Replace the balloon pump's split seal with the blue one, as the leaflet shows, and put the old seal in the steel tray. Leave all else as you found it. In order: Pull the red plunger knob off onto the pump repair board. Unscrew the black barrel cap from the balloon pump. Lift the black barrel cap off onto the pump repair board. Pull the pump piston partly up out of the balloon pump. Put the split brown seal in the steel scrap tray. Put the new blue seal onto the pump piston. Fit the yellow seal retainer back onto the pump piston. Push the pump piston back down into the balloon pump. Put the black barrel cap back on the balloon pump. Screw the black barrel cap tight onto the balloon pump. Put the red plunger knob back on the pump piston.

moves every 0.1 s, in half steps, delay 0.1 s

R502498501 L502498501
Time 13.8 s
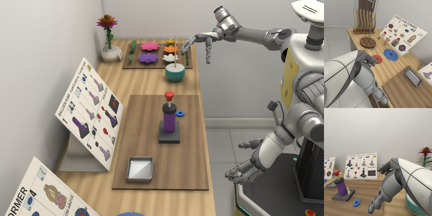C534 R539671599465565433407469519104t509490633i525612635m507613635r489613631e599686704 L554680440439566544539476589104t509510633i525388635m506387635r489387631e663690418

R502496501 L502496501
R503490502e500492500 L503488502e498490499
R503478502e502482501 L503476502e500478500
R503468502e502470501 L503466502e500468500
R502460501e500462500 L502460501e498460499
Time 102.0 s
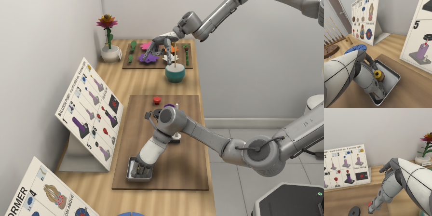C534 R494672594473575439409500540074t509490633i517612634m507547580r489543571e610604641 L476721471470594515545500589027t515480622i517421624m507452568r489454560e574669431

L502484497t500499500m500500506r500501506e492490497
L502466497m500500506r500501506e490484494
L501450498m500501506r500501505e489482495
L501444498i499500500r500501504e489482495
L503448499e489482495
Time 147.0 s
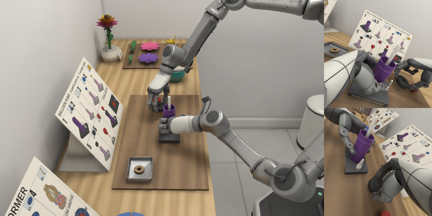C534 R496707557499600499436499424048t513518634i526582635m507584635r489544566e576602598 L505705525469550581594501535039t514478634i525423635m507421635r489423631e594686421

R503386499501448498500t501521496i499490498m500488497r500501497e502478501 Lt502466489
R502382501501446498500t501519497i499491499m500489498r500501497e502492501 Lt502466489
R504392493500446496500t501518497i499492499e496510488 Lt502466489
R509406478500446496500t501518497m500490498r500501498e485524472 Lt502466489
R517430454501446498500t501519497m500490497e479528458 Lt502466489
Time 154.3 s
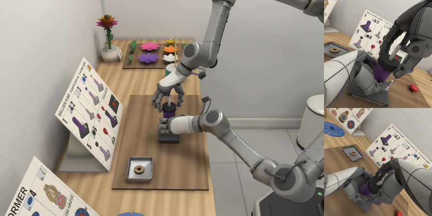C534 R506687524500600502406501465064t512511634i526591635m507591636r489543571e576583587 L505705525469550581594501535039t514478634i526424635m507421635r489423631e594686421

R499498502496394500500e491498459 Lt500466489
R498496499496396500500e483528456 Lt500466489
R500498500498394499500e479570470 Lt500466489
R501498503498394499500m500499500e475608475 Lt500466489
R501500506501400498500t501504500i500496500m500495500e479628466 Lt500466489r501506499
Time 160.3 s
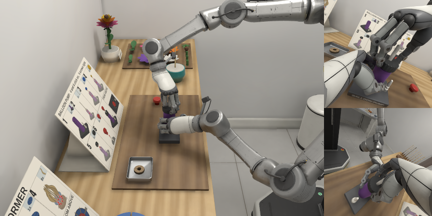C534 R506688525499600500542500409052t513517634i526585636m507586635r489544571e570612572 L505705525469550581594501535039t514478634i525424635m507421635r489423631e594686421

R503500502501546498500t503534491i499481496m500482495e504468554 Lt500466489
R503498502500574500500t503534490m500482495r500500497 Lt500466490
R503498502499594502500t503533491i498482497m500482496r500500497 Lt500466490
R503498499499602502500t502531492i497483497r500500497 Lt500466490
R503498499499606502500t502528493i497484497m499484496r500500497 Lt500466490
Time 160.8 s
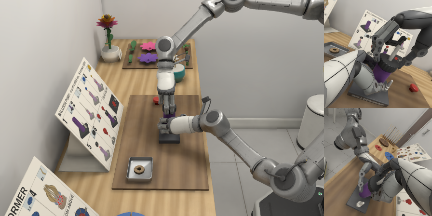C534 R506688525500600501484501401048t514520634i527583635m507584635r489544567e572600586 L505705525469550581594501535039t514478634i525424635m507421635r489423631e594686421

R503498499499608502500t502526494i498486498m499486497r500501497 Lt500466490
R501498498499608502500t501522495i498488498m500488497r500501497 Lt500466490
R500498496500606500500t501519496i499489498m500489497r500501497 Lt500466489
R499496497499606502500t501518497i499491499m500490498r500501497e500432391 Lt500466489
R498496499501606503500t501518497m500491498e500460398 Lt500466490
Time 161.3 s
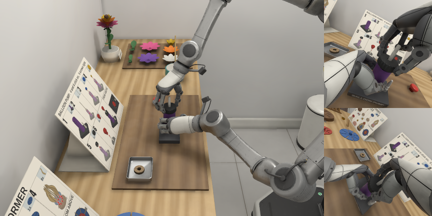C534 R506688524501600499408501460049t513518634i526582635m507583635r489545562e575579581 L505705525469550581594501535039t514478634i525424635m507421635r489423631e594686421

R499496502503608502500t501521496r500501499e496490420 Lt500466490
R499498502504608500500t501522496r500501499e487528449 Lt500466490
R502498501504606500500t501522496e478564474 Lt500466490
R505498503506574499500t501522496e483558489 Lt500466490
R503498502504532498500t502522496 Lt500466490
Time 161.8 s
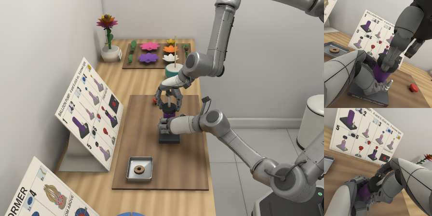C534 R506688524500600499415501552049t513517634i527582636m507583635r489546560e573580566 L505705525469550581594501535039t514478634i525424635m507421635r489423631e594686421

R503498502t501522496i498491498m500491498 Lt500466489
R503498502502502501500t501522496 Lt500466489
Rt501522496i498490498m500490498 Lt500466489
Rt502523496 Lt500466489
R501498503500532500500t502523495 Lt500466490
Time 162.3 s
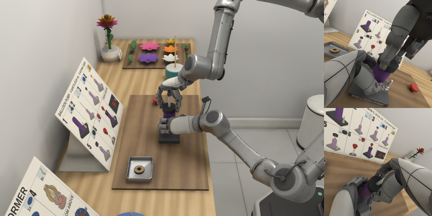C534 R506688524500600500419500559049t513518634i526583635m507583635r489546560e572583565 L505705525469550581594501535039t514478634i525424635m507421635r489423631e594686421

R500498504500574500500t502523495 Lt500466490
R499498502500592500500t502523496 Lt500466490
R501498503502590501500t501521496i498491499m499491498e491570447 Lt500466489
R502498504502562501500t501509499i499496500m500496499 Lt500466489
Rt500499500i501500500m501500500 Lt500466489
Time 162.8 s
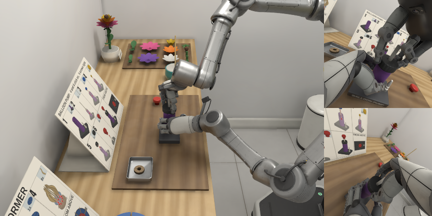C534 R506688525500600499472501596049t513517634i526582635m507583635r489546560e570593555 L505705525469550581594501535039t514478634i525424635m507421635r489423631e594686421

Ri500501500m501501500 Lt500466489
Rm500501500 Lt500466490
R502500501500480500500t500501500i500502500m500501500 Lt500466490
R502500501500454500500t500499500i500502500m500502500 Lt500466490
R501498503500428500500t499496500i500506500m500506500r500499502 Lt500466489
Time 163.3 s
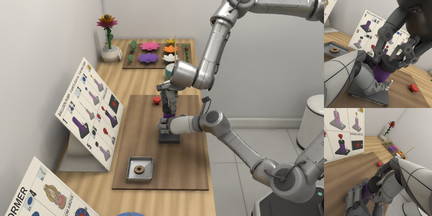C534 R506688525500600500467500594054t513515634i526584635m507585636r489546560e570594554 L505705525469550581594501535039t514478634i525424635m507421635r489423631e594686421

R501498503500406500500t499494500i499506500m500507500r500499505e506460570 Lt500466489
R502498501498396499500t499496500m500505500r500499506 Lt500466489
R504500500498394499500t500499500r500499506e510478589 Lt500466490
R504500500497394501500t500501500r500499506 Lt500466490
R504498500496394500500r500499505e515498590 Lt500466490
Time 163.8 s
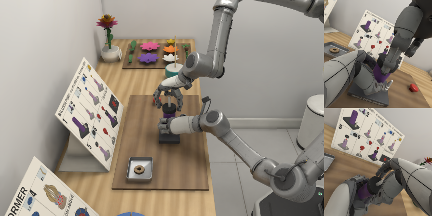C534 R505688525500600502406500533065t512510634i526590635m507591635r489545567e572585572 L505705525469550581594501535039t514478634i525424635m507421635r489423631e594686421

R505500503497394498500 Lt500466489
R503500502497394498500 Lt500466489
R503498502496394500500 Lt500466490
R502498501496394500500 Lt500466490
R502498501497394501500e490494456 Lt500466490
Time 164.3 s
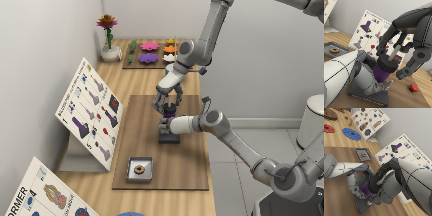C534 R506689525500600501420501439064t512511634i526590635m507591635r489544571e576584589 L505705525469550581594501535039t514478634i525424635m507421635r489423631e594686421

R500494500497394501500e484524454 Lt499466490r501506498
R502496501498392499500e480566468 Lt499466490
R503498502499394497500i500499500m499499500e475608475 Lt499466489
R504502505500402496500t501504500i500496500m499496500e479630466 Lt499466489r500505499
R502504508502412497500i500495500m500495500e483638437 Lt499466489
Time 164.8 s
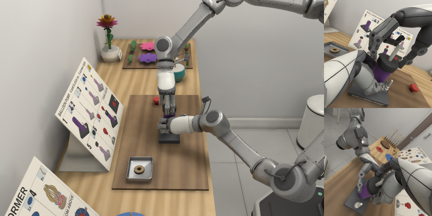C534 R506688524498600500507500400064t512511634i526590635m507591636r489544571e572594580 L505705525469550581594501535039t514478634i525424635m507421635r490423631e594686421

R504502505502440497500t501504500i500495500m500495500 Lt499466490
R506500502499474497500t501504500i500495500m500495500 Lt499466490
Rt501504500i500501500m500498500e499536487 Lt500466490
Rt501504500m500501500 Lt500466489
R504500505501520498500t500501500i500499500m500498500 Lt500466490
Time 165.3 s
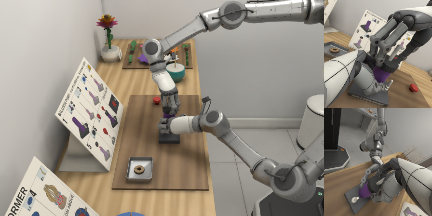C534 R506688525499600500542500409053t513516634i526586636m507585636r489544571e570613572 L505705525469550581594501535039t514478634i525424635m507421635r490423631e594686421

R503500502501546498500t501514498i499490499m500490498r500500499 Lt500466490
R504498500500574500500t502528494i499484498m500484496r500500497 Lt500466490
R503498502499598502500t503535490i498482496m499481494 Lt500466490
R502496501499608502500t503534491i498483497r500500497e523420564 Lt500466490
R502496501499612502500t503535490i498481496m499480494r500500497 Lt500466490
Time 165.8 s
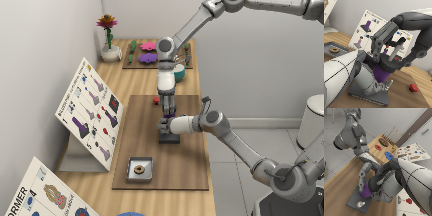C534 R506689525500600501482501402049t513519634i526583635m507585635r489544568e573600587 L505705525469550581594501535039t514478634i525424635m507421635r490423631e594686421

R501496498499612502500t503535490r500500497 Lt500466490
R501496498499612502500t503535490r500500497 Lt500466490
R499496497500612500500t503536490r500501497 Lt500466489
R497496498502612501500t503536490r500501497e500434384 Lt500466489
R497494501503608502500t503536490m500481495r500501497e498466402 Lt500466490
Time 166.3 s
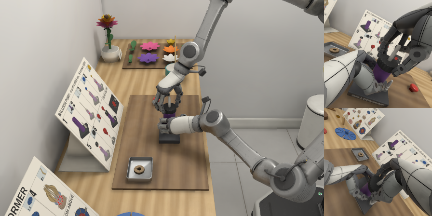C534 R506689524502600498406501466048t513518634i526582635m507583635r489545564e575578580 L505705525469550581594501535039t514478634i525424635m507421635r490423631e594686421

R500496504505600503500t503537489i498484497e495498433 Lt500466490
R502496504505588503500t503537489r500501498e490524460 Lt500466490
R502496504504576500500t503537489m499483495e487542480 Lt500466490
R502498504503566499500t503537489m499482495r499501499e488542478 Lt500466490
R502496504503558499500t503537489 Lt500466490
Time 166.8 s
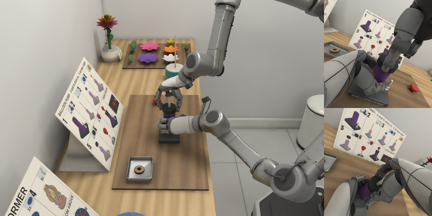C534 R506689524501600499411501547048t513518634i526582635m507583636r489546560e573579566 L505705525469550581594501535039t514478634i525424635m507421635r490423631e594686421

R502496504503550499500t503537489 Lt500466489
R501496503502542501500t503537489 Lt500466489
R502496504502536501500t503537489 Lt500466489
R502496504502532501500t504537489 Lt500466490
R502496504500522500500t504537489 Lt500466490r499505499
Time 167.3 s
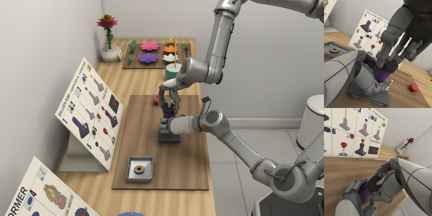C534 R506689524500600500437500578048t513518634i527582635m508583636r488546560e572584558 L505705525469550581594501535039t514478634i525424635m507421635r490423631e594686421

Rt504537489 Lt500466490
Rt504537489 Lt500466489
Rt504537489 Lt500466489
Rt504537489i496483496 Lt500466490
Rt504537489 Lt500466490
Rt504537489 Lt500466490
Rt505537489 Lt500466490
Rt504533491i496485497m498483495 Lt500466490
R502498504500502500500t502516497i498493499m499492498 Lt500466490
R503500502500498500500t500499500i500501500m501500500 Lt500466489
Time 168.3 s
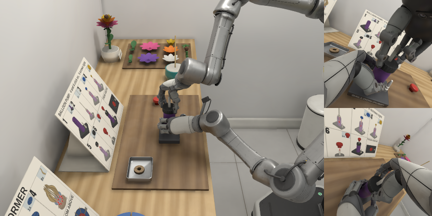C534 R506689524500600499441501580048t513518634i528581635m507583636r488546560e572585557 L505705525469550581594501535039t514478634i525424635m507421635r489423631e594686421

R503500502500496500500m501501500 Lt500466489
Ri500501500 Lt499469491i498518495m500510497r500504499
R504482500t500501500i500501500m500501500e502490494 Lt499486497i499508498m500505499r500502500
R503458499t500499500i500502500m500502500e507472500 L503506499t500501500i499500500m499500500r500500501
R502434501t499495500i499505500m499506500r500499502e510460506 L503502499i500499500m500499500r500499500
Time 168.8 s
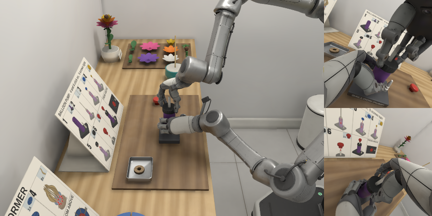C534 R506686525500600500439500579053t513516634i529585636m508585636r488546560e572584557 L505705525469550581594501535040t514479634i525424635m507421635r489422631e594686421

R502422501t499493500i498508500m499508500r500499505e514454509 L502500501m500499500
R502426501t499495500i498506500m499505500r501497507e513460506 L502496501t500500499i500499500m500499500r500499499
R503444502t500498500i498502500m499501500r501498507e510472504 L502492501t500501500i500498500m500498500r500498500
R503468502r501499506 Lt499504500i500493500m500495500r500494500
Rt500501500r500500504 Lt499507501i500491500m500492500r500491500
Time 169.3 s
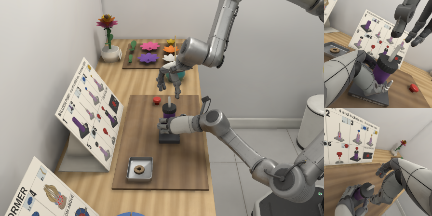C534 R506669525500600499439500579065t512510634i526591636m507592636r489543568e576572559 L505705525469550581593500536046t513482633i525421636m507418635r489420631e593686421

L502498501t499509500i500489500m500490500r500489500
Lt499508500i500490500m499490500r500489500
Li500494500m499494500r500493501
Lm500498500
hold
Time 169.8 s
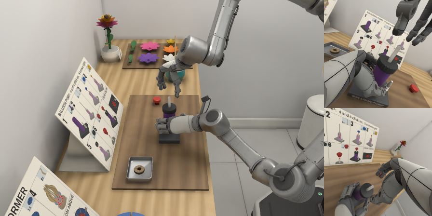C534 R506669525500600500439501579064t512511634i526591636m507591636r489543571e576571559 L505705525469550581593500536069t512492634i525407636m506406635r489405632e593686421

Rt500499500i499502500m500497499
Rt499494501i497508501m499484494
Rt498486500i494515500m499465475
Rt497482499i494515500m500461456
Rt498485498i494513498m500473454
Ri496507498m500490474
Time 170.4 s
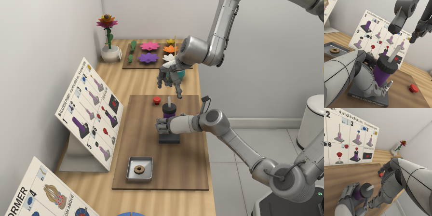C534 R506669524500600500439501579068t510495634i520608636m505552602r489543571e576571559 L505705525469550581593500536069t512492634i525407636m507406636r489405632e593686421

Rm501497491
Rm501500495
Rt500502501i499500500
R503496518500492504500t501507501i499497500
R507496542501482513500t502510501i500494500
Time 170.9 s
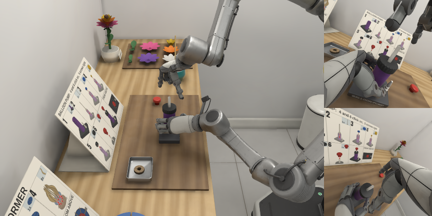C534 R506669525500600500438500579071t509491633i516609635m507547581r489543571e576571559 L505705525469550581593500536069t512492634i525407636m507406636r489405632e593686420

R510496575501470522500t501510500i500491500
R511498599499460528500i500491500e515504644
R511512606495466527500t501504499i500490500e515554682 L506492494
R504530606488480526500t501506500i500489500e522596686 L512486481
R496542599482494522500t501509500i500489500e529612660 L515482469
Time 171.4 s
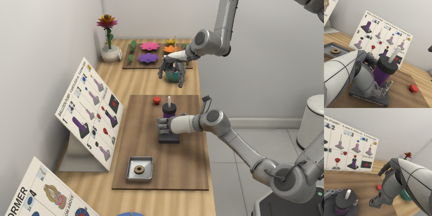C534 R507670547479598496421486559052t511503634i516595636m507547580r489543571e580571588 L506704524469550581593501536069t512492634i525407636m507406636r489405632e593685420

R492548592477506518500t502510500i500495500e534608626 L516476463
R489556585474514515500t502510500i500496500e535608598 L517474461
R487560581471518512500t500501500i500497500 L517476461
R484564578469520511500t500509499i501486498m500500498r500500499e538598567 L515478465501500498500
R484564578470522510500t500499500i500498500m499500500r500500501e539606558 L514480471
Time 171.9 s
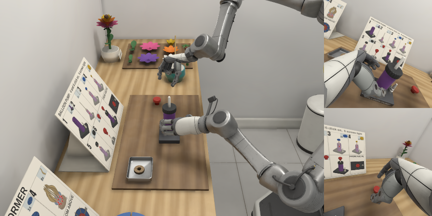C534 R503684569465591478428489569036t513514634i516585636m507547580r489543571e589597620 L510698514469550581593500536069t512492634i525407636m507406636r489405632e596683409

R486562571473522509500t500502500e545610549 L508488484
R488558561477518509500t500500501m500500501r500500501e541606536 L504494493
R491556544484514507500e532596517
R493552526490508505500t500502500e521582504
R494546510495504504500e513572494
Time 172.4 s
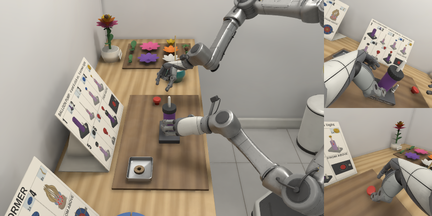C534 R499700584455583467440500580032t513517635i516584636m507547580r489543572e600623632 L511696511469550581593500536069t512492634i525407636m507406636r489405632e597681405

R496540500e509564489
R499526497499502502500e505544489
Re502520494
hold
hold
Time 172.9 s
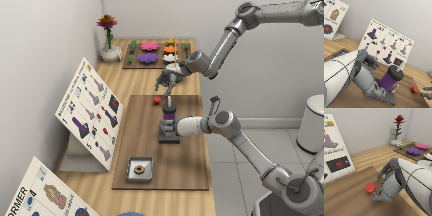C534 R498708584454582466441501581031t513518634i516584636m507547580r489543572e603636631 L511696511469550581593500536069t512492634i525407636m507406636r489405632e597681405

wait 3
R501496498 L501498498
hold
hold
R495508492i500499500
R489520488t500501500i500498500
R487526487t500507499i500493499m500500499r500500498 L501500498
